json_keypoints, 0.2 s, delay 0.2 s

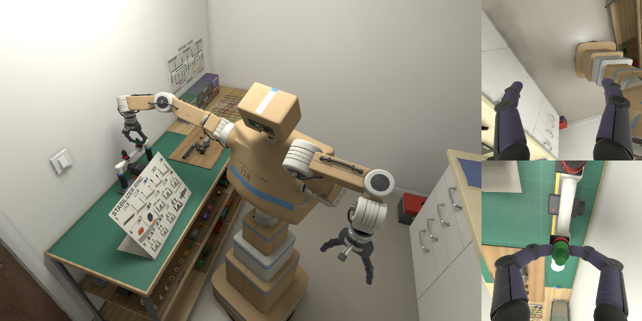R 240 -743 214, 0 0 -100, 46 -89 0, 19, tips 0 -20 130, 0 16 130. L 223 454 385, 0 0 -100, 0 -100 0, 126, tips 0 75 146, 0 -74 147. Base. Camera 766 531 1164, -56 -52 -65, -69 72 1
{"right": {"points": [240.0, -742.9, 334.2, 231.1, -725.3, 214.3, 249.2, -760.0, 214.2], "thumb": [0.0, -19.6, 129.7], "index": [0.0, 16.1, 130.1]}, "left": {"points": [223.1, 453.6, 504.7, 222.9, 380.5, 384.7, 222.9, 526.6, 384.7], "thumb": [0.0, 74.5, 146.0], "index": [0.0, -74.1, 146.5]}, "base": [0.0, 0.0, 0.000]}

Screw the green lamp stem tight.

{"right": {"points": [239.7, -743.3, 334.4, 236.4, -731.5, 214.4, 243.1, -754.3, 214.3], "thumb": [0.0, -12.4, 126.0], "index": [0.0, 6.5, 124.8]}, "left": {"points": [223.5, 453.1, 504.8, 223.2, 380.1, 384.8, 223.2, 526.2, 384.9]}}
